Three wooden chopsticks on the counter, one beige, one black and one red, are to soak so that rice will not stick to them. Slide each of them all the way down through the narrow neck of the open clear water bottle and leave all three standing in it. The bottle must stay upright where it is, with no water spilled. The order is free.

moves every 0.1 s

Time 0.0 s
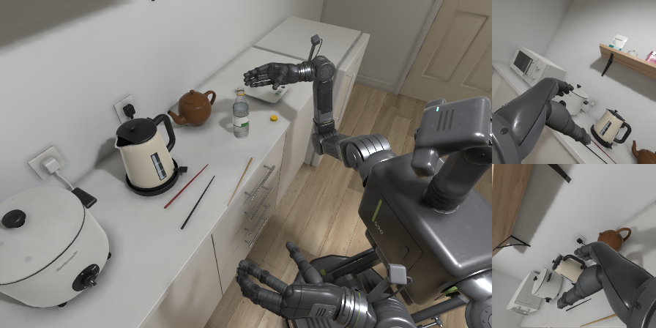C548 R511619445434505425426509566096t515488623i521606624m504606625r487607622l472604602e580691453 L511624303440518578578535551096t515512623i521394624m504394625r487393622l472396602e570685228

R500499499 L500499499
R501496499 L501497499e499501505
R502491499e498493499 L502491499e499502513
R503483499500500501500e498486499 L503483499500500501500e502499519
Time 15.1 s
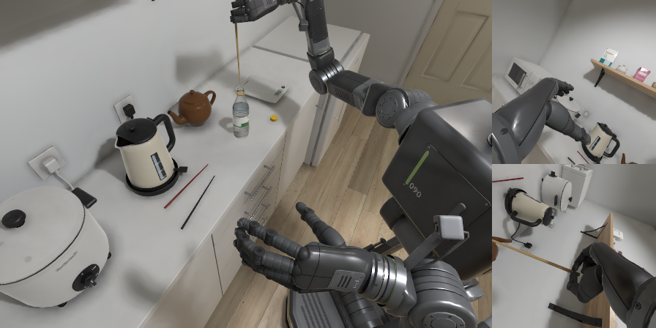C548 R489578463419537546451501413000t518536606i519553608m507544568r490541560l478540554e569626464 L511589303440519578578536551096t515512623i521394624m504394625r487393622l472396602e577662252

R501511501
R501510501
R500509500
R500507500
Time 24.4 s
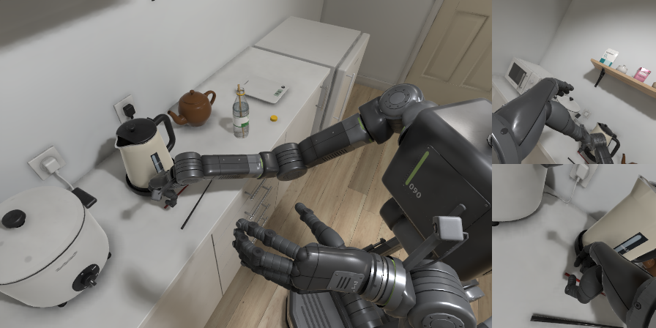C548 R435684373493599491416499554009t518530606i518564607m507544574r490540566l479539559e532654391 L510589303441519578578536551096t515512623i521394624m504394625r487393622l472396602e577662252

hold
R501498500500500500500
hold
hold
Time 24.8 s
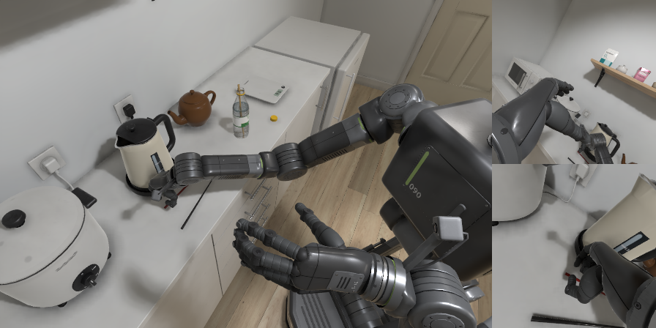C548 R435684373493599491416500554009t518530606i518564607m507544574r490540566l479539559e532654391 L510589303441519578578536551096t515512623i521394624m504394625r487393622l472396602e577662252

hold
hold
hold
R502498501
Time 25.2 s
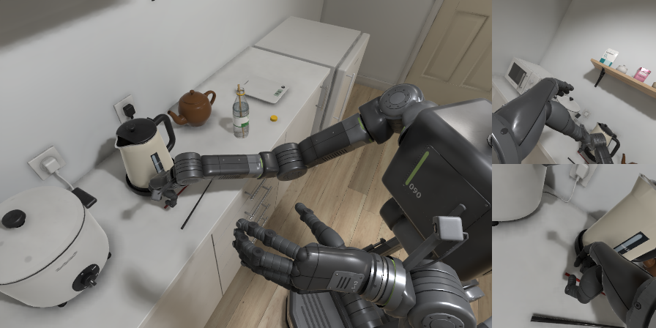C548 R435684373493599491416500554009t518530606i518564607m507544574r490540566l479539559e532654390 L510589303441519578578536551096t515512623i521394624m504394625r487393622l472396602e577662252

hold
hold
hold
R501505503
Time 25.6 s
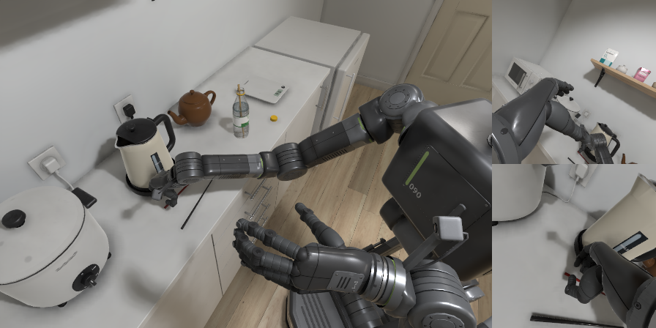C548 R436683373493599491416500554009t518530606i518564607m507544574r490540566l479539559e533654391 L510589303441519578578536551096t515512623i521394624m504394625r487393622l472396602e577662252

R501512505499500500500
R501517506
R500516505
R500513503
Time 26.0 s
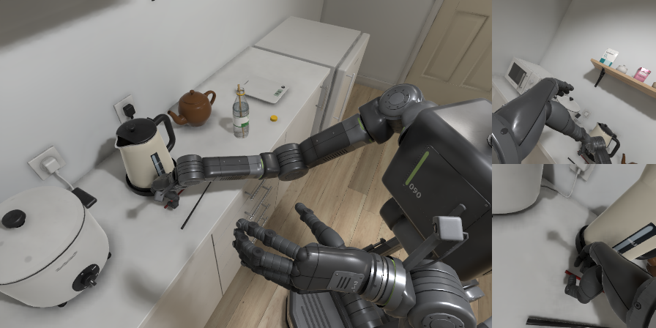C548 R436689375494599490416500554009t518530606i518564607m507544574r490540566l479539559e534656392 L510589303441519578578536551096t515512623i521394624m504394625r487393622l472396602e577662252

R501511502
R501510501
R501508500
hold
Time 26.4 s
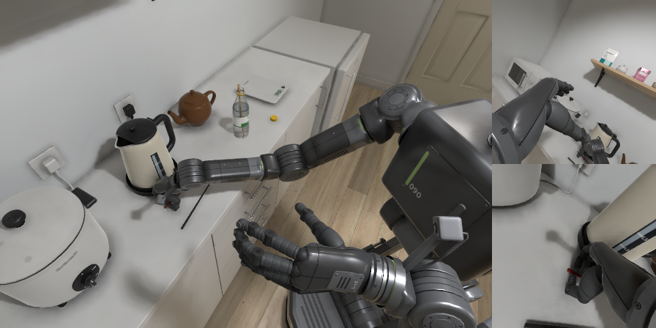C548 R435693376494599490416500554009t518530606i518564607m507544574r490540566l479539559e534657392 L510589303441519578578536551096t515512623i521394624m504394625r487393622l472396602e577662252

R501501499
Ri500500501
hold
hold
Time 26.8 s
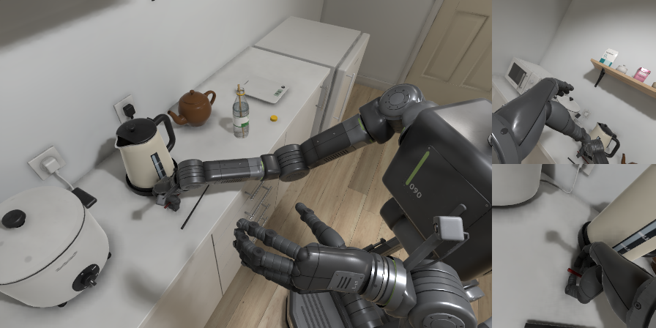C548 R435693376493599490416500554009t518530606i518564607m507544574r490540566l479539559e534657392 L511589303441518578578536551096t515512623i521394624m504394625r487393622l472396602e577662252

Rt500505501i500495501
hold
hold
Ri501495500
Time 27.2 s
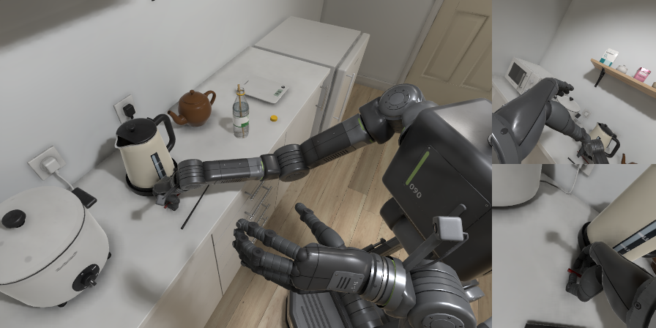C548 R435693376493599490416500554003t518534607i518560608m507544574r490540566l479539559e534657392 L510589303441519578578536551096t515512623i521394624m504394625r487393622l472396602e577662252

Ri501495500
Rt500502500i501495500
Rt500502500i501495500
Rt500503500i500496500
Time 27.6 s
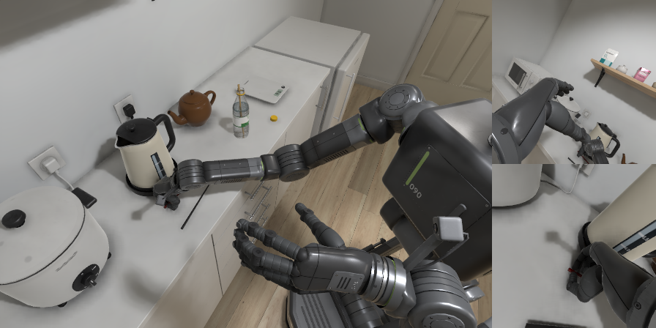C548 R435693376493599490416500554000t518536606i519554608m507544574r490540566l479539559e534657392 L510589303441518578578536551096t515512623i521394624m504394625r487393622l472396602e577662252

Rt500499499i500499499
Rt500502498i500498498m500500498r500500498l500500498
Ri500497498m500500497r500500497l501500497
Rt500503499m500500497
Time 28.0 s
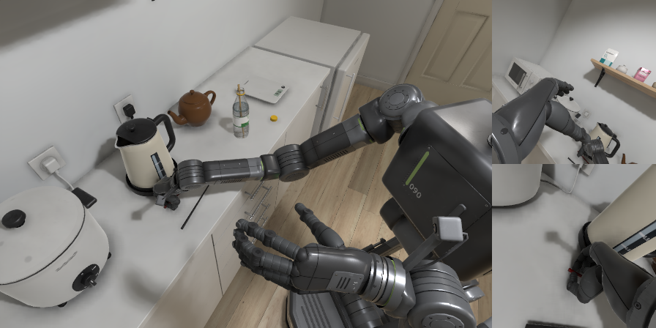C548 R435693376493599490416500554000t518536605i519553607m507544572r490540564l479539558e534657392 L510589303441519578578536551096t515512623i521394624m504394625r487393622l472396602e577662252

R502498500499500500500m500500497r500500497l501501497
R503493499498500501500t500503499m500500497r500500497
R503489499496500502500
R502485498495500503500i501497498m500500497r500500497l500500498
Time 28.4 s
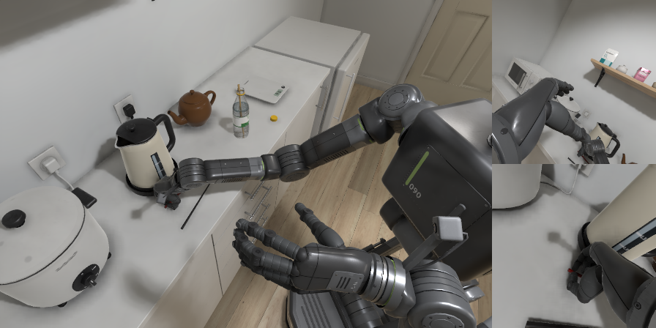C548 R436692375492599487416500554000t517536606i519553608m507544568r490540561l479540555e535658392 L510589303441519578578536551096t515512623i521394624m504394625r487393622l472396602e577662252

R502482497494500504500
R502479495492500506500t501503499i501496498m500500497r500501498l500501498
R503474495489500508500
R504469493486500509500
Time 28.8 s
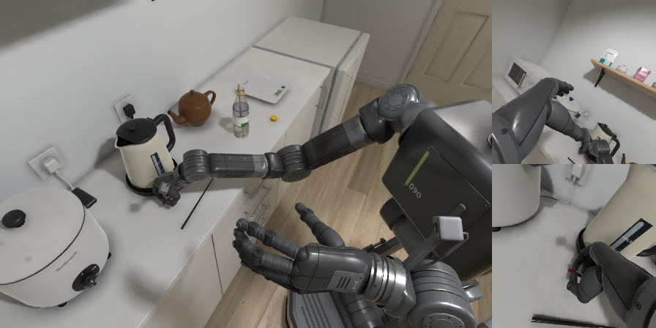C548 R436685373485596477416500554000t518536606i519553608m507544565r490541558l479541553e537660394 L510589303441518578578536551096t515512623i521394624m504394625r487393622l472396602e577662252

R504464494484500510500m500501499r499501499
R503464496483500510500t500502499i500498499m500501500
R501464498483500511500m500500502r500501501l500500501
R501466499483500511500r500500502l500499502
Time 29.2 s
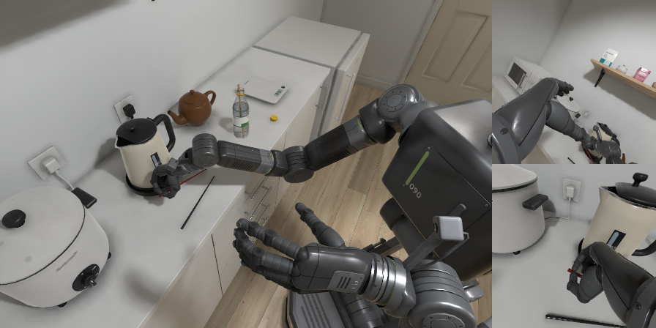C548 R436671371473586457416500554000t518536606i519553608m507545565r490542558l479541552e540663395 L510589303441518578578536551096t515512623i521394624m504394625r487393622l472396602e577662252

R501466499483500511500m499499502
R502468500484500511500e506505505
R501467500484500511500
R501468500483500511500
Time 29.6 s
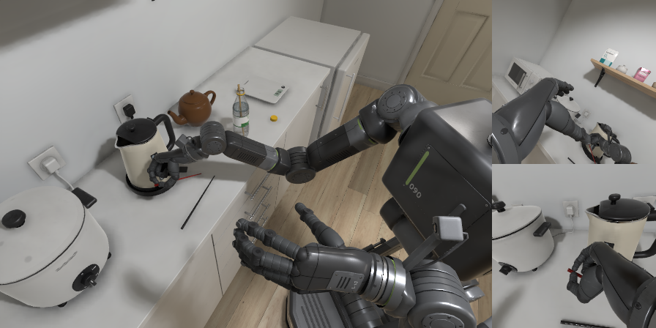C548 R436658370462571440416500554000t518536606i519553608m506544567r490541560l478540554e543665397 L510589303441519578578536551096t515512623i521394624m504394625r487393622l472396602e577662252

R501470499483500511500
R501471499483500511500
R501473499486500510500
R501479500488500507500
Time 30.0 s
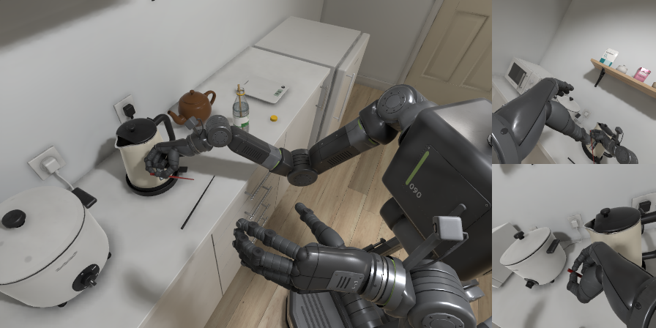C548 R435647370453550427416500554000t518536606i519553608m506543567r490541560l478540554e544667395 L510589303441519578578536551096t515512623i521394624m504394625r487393622l472396602e577662252

R501486500492500505500
R501493500
hold
hold
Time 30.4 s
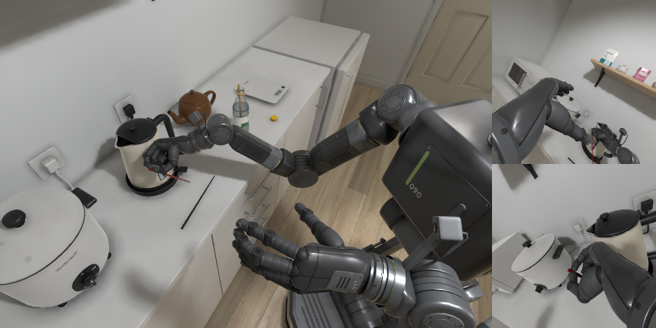C548 R435643370451543424416501554000t518536606i519553608m506543567r490541560l478540554e545667395 L510589303441519578578536551096t515512623i521394624m504394625r487393622l472396602e577662252

hold
hold
hold
hold
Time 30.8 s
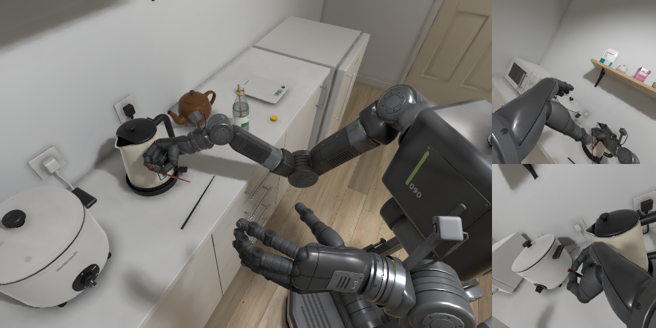C548 R435643370451543424416501554000t518536606i519553608m506543567r490541560l478540554e545667395 L510589303441519578578536551096t515512623i521394624m504394625r487393622l472396602e577662252

hold
hold
R501499499
hold
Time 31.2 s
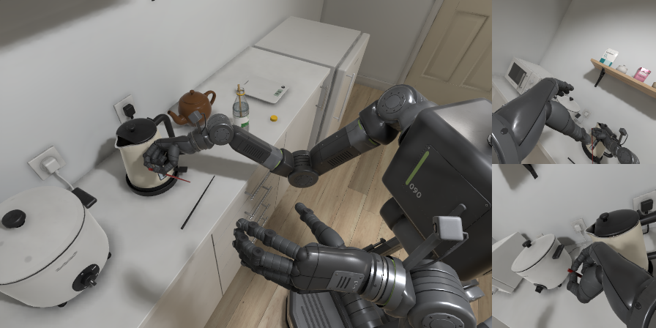C548 R435643370451543424416501554000t518536606i519553608m506543567r490541560l478540554e545667395 L510589303441519578578536551096t515512623i521394624m504394625r487393622l472396602e577662252

hold
R508487503499501500500
R514474508498502501500
R521460513498503502500
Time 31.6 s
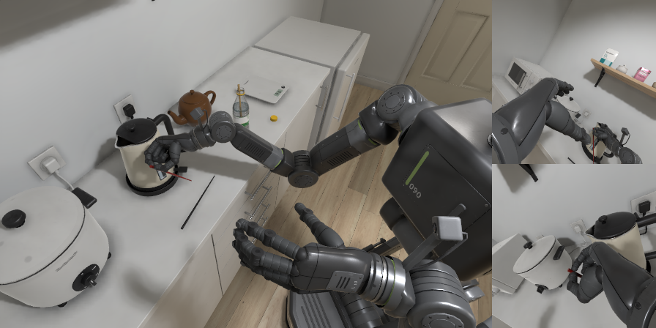C548 R437640371450542424417501555000t518536606i519553608m506543567r490541560l478540554e545667395 L510589303441519578578536551096t515512623i521394624m504394625r487393622l472396602e577662252

R524453516497504502500
R527447517497504502500
R527445518496505502500
R528445519496505502500
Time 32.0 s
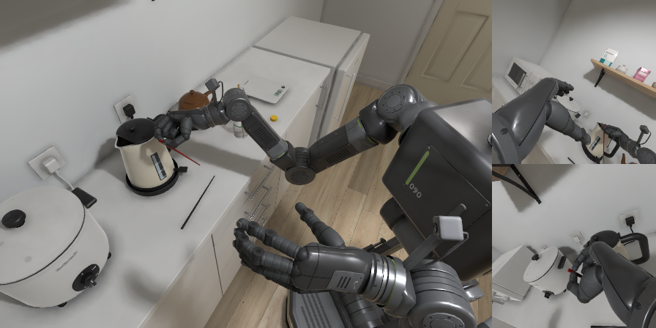C548 R446621377445538425420501560000t518536606i519553608m506543567r490541560l478540554e542665396 L510589303441518578578536551096t515512623i521394624m504394625r487393622l472396602e577662252

R529446521496505502500i500497498
R529449526496506503500t501503499i501496498
R530452531495506503500m500501499r500500499l501501499
R530459537495507504500r500501498
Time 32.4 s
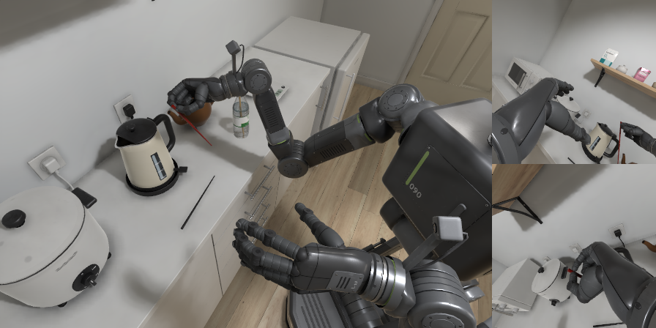C548 R456602387438531428425502566000t518536606i519553608m506544567r490541560l478540554e537659399 L510589303441518578578536551096t515512623i521394624m504394625r487393622l472396602e577662252

R530465542495508504500t500504499m500501498
R529472547494509505500l500500499
R528477552494509506500
R527482554494509506500t500503499
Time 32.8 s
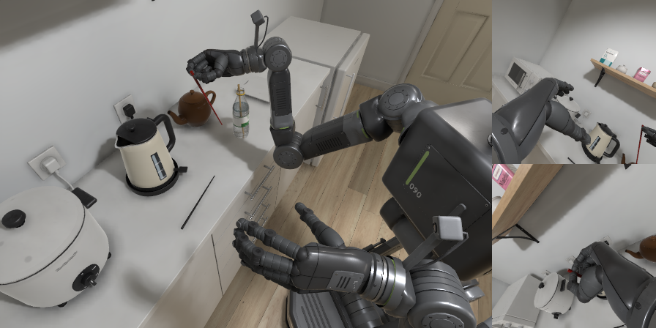C548 R466590405428522434433503574000t518536606i520553608m506545565r490542558l478541553e535655405 L510589303441519578578536551096t515512623i521394624m504394625r487393622l472396602e577662252

R526484554495510506500t500502499i500497498m500500501r500500501
R526485554495510506500m500499502l500500501
R526485554495510506500r500499502
R526485554495510507500m500500502l501499502
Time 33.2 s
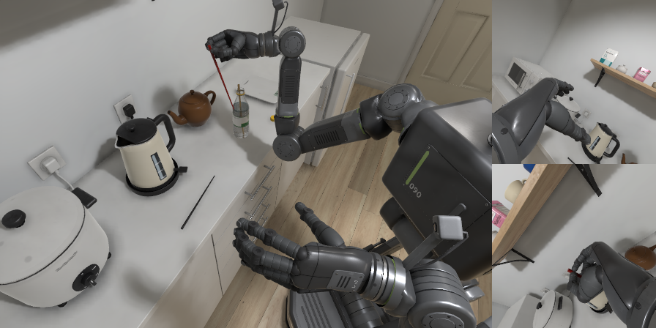C548 R475585427419512442442504581000t518536606i519553608m506544566r490542559l478541553e536654412 L510589303441519578578536551096t515512623i521394624m504394625r487393622l472396602e577662252

R526485554495510507500
R526485553495510507500
R525485553495510507500
R523486548496509506500
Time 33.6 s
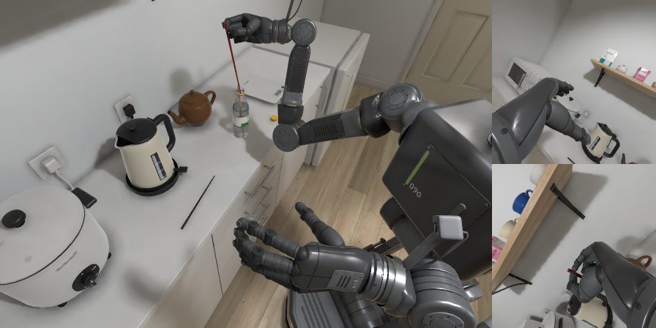C548 R485579448412500453453505588000t518536606i519553608m506544567r490541560l479540555e537651419 L510589303441519578578536551096t515512623i521394624m504394625r487393622l472396602e577662252

R520488541497508505500
R516490532498506504500
R512492523498505503500
R506495512
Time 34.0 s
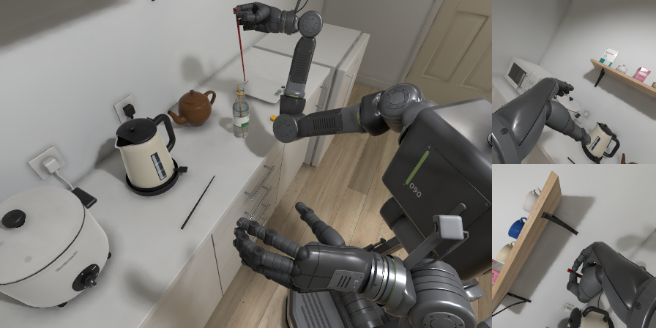C548 R491575462408494460460505591000t518536606i519553608m506544567r490541560l479540555e537648424 L511589303441519578578536551096t515512623i521394624m504394625r487393622l472396602e577662252

hold
hold
hold
hold
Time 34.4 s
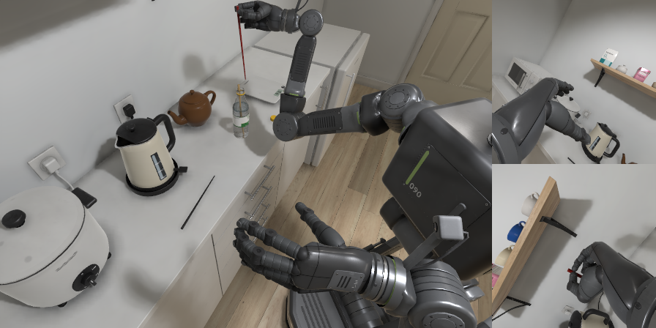C548 R491575463408493461461506592000t518536606i519553608m506544567r490541560l479540555e537647425 L511589303441519578578536551096t515512623i521394624m504394625r487393622l472396602e577662252

hold
R501499499
hold
hold
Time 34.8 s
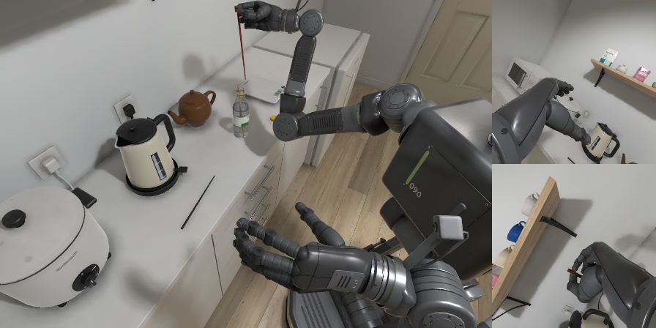C548 R491575463408493461461506592000t518536606i519553608m506544567r490541560l479540555e537648425 L511589303441519578578536551096t515512623i521394624m504394625r487393622l472396602e577662252

R501506497502500502500
R500512496503500504500
R499517497
R498516499501500502500
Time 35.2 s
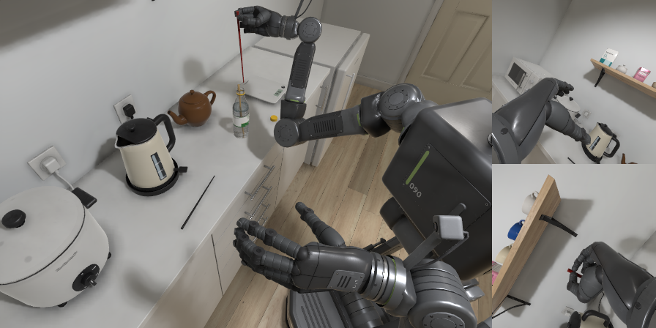C548 R491579463408491461461502592000t518536606i519553608m506544567r490541560l479540555e538652421 L511589303441519578578536551096t515512623i521394624m504394625r487393622l472396602e577662252

R497514500
R496509501
R497505500
hold
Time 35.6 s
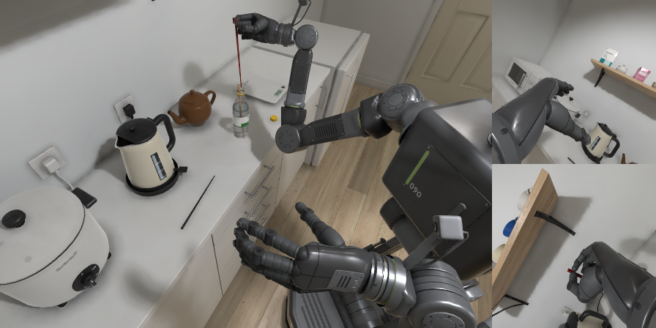C548 R489583463408491461461502592000t518536606i519553608m506544567r490541560l479540555e539655418 L511589303441519578578536551096t515512623i521394624m504394625r487393622l472396602e577662252

hold
hold
hold
hold
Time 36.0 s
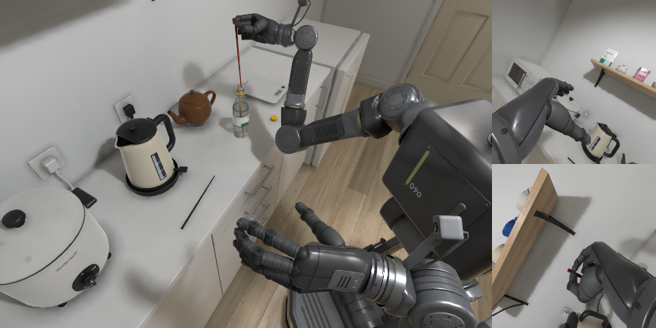C548 R489583463408491461461502592000t518536606i519553608m506544567r490541560l479540555e539655418 L511589303441519578578536551096t515512623i521394624m504394625r487393622l472396602e577662252

hold
R501501499
R501503499
R501507499
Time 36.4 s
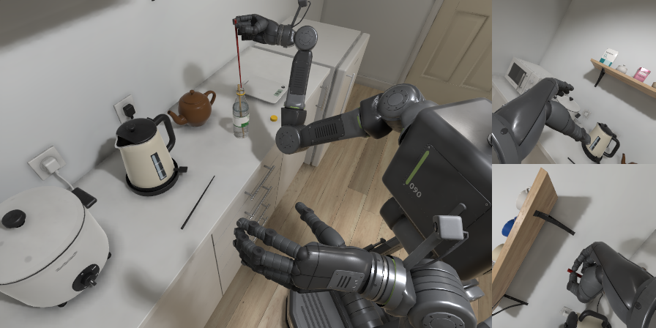C548 R489584463408491461461502592000t518536606i519553608m506544567r490541560l479540555e540656417 L511589303441519578578536551096t515512623i521394624m504394625r487393622l472396602e577662252

R501509499
R502512498
R502514498
R502519499
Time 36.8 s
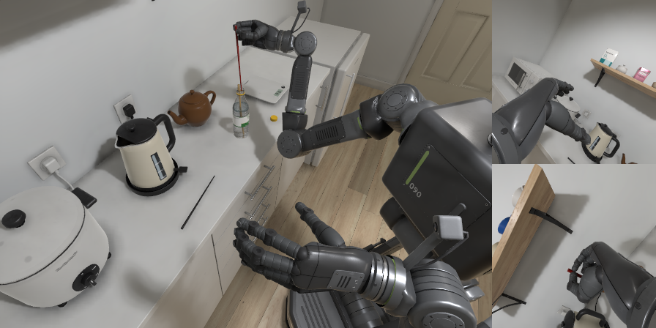C548 R490589463408491461461502592000t518536606i519553608m506544567r490541560l479540555e541659415 L511589303441519578578536551096t515512623i521394624m504394625r487393622l472396602e577662252

R502525499
R503533500
R504540499
R504545499
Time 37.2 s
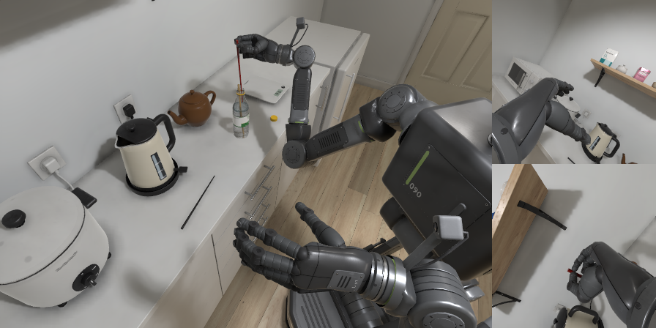C548 R490601463408491461461502592000t518536606i519553608m506544567r490541560l479540555e546666408 L511589303441519578578536551096t515512623i521394624m504394625r487393622l472396602e577662252

R504548499
R504548500
R504547500
R503541500
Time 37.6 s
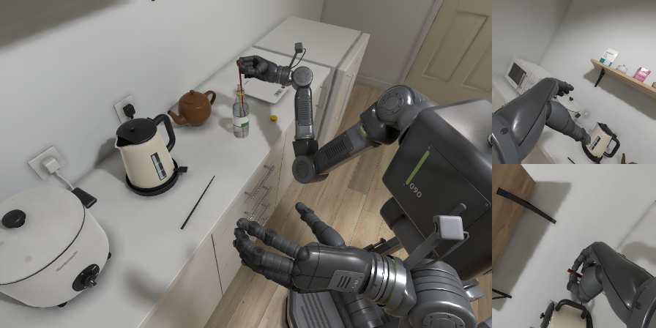C548 R492619464408491461461502592000t518536606i519553608m506544567r490541560l479540555e555674399 L511589303441519578578536551096t515512623i521394624m504394625r487393622l472396602e577662252

R503535499
R502525499
R502518499
R501510499
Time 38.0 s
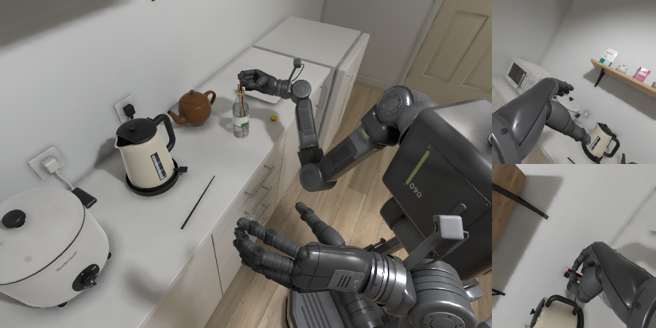C548 R492631464408491461461502592000t518536606i519553608m506544567r490541560l479540555e560677395 L511589303441519578578536551096t515512623i521394624m504394625r487393622l472396602e577662252

hold
hold
hold
hold
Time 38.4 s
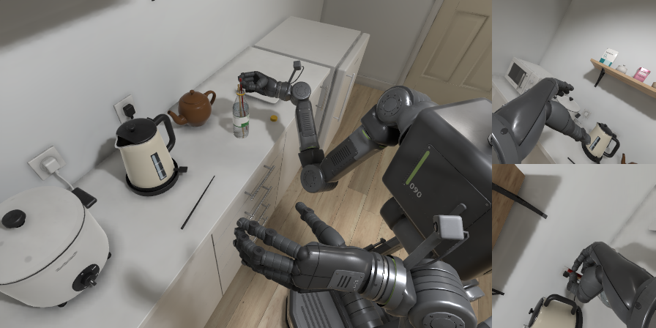C548 R493632464408491461461502592000t518536606i519553608m506544567r490541560l479540555e561678394 L511589303441519578578536551096t515512623i521394624m504394625r487393622l472396602e577662252

hold
hold
hold
hold
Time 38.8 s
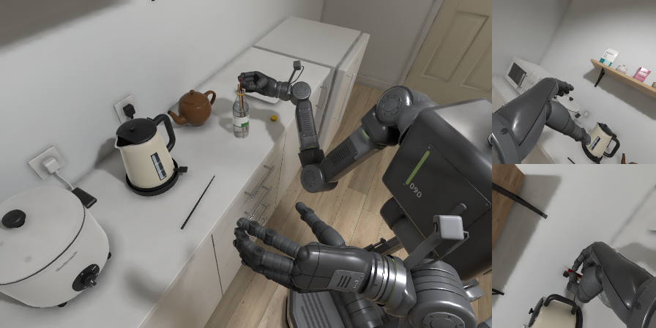C548 R493632464408491461461502592000t518536606i519553608m506544567r490541560l479540555e561678394 L511589303441519578578536551096t515512623i521394624m504394625r487393622l472396602e577662252

R500498498
hold
hold
hold
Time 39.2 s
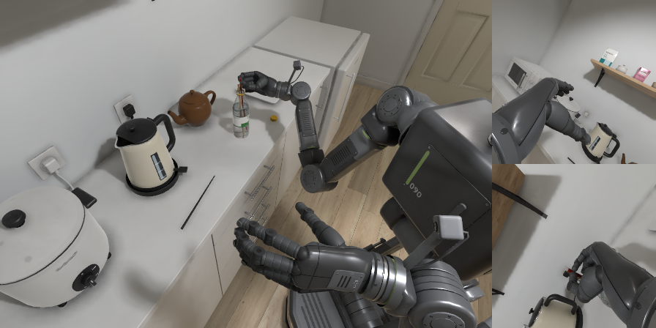C548 R492632463408491461461502592000t518536606i519553608m506544567r490541560l479540555e561677394 L511589303441519578578536551096t515512623i521394624m504394625r487393622l472396602e577662252

Rt500501500i500498499
Ri500499500
Rt500499500i500501500
Rt500499500
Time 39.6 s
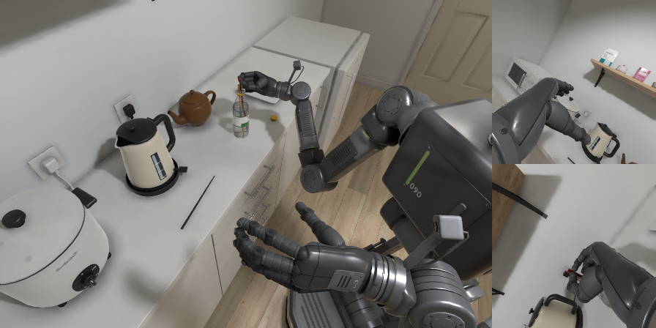C548 R492632463408491461461502592000t518536607i519553608m506544567r490541560l479540555e561677394 L511589303441519578578536551096t515512623i521394624m504394625r487393622l472396602e577662252

Rt500498500i500502500
Rt500497500i499503500
Rt500493500i499510499m500500502r500500502l500500502
Rt500495500r500499504l500499504
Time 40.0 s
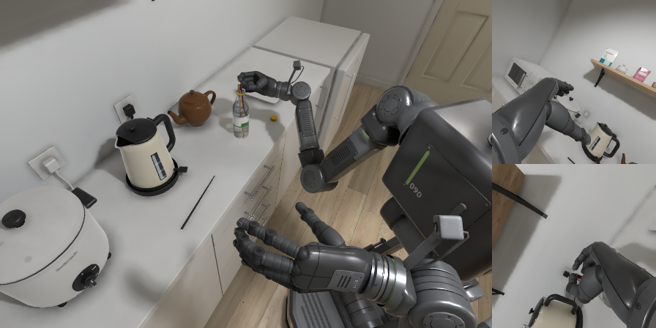C548 R492632463408491461461502592004t518532606i518558608m506544568r490541561l479540555e561677394 L511589303441519578578536551096t515512623i521394624m504394625r487393622l472396602e577662252

Rt500498500m500500502r500499504
Rm500500502r500499503l500500502
Rm500499505r500500502l500500501
Rm500499504l500500501
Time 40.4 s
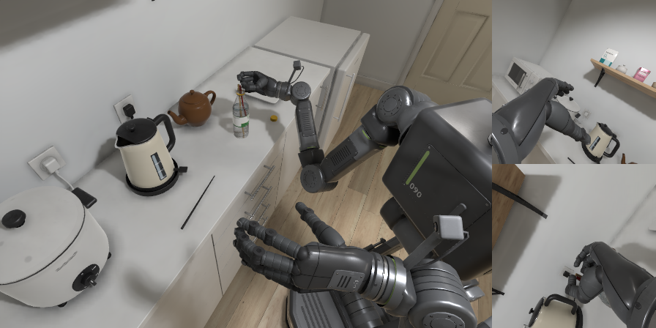C548 R492632463408491461461502592009t518530606i518564607m506544572r490540565l478539559e561677394 L511589303441519578578536551096t515512623i521394624m504394625r487393622l472396602e577662252

R501498500m500500502
R505493501m500500501
R509487503
R514483504
